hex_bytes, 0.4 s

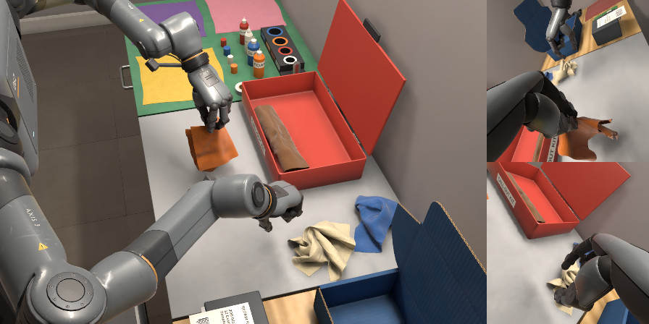R 75 851 661, 7 100 6, 72 -9 69, 20, tips 17 21 124, 26 72 125, 6 44 75, -13 40 67. L -69 807 900, 2 100 -4, -70 4 72, 0, tips 16 -36 124, 24 -51 125, 6 -50 124, -14 -43 56. Base. Camera 971, 0 72 69, 100 -1 0

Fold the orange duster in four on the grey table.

800800800800800800CA780080080080080080080080080080080080089C72787B86A823AC6FFF800800800800800800800800800800800800800800800
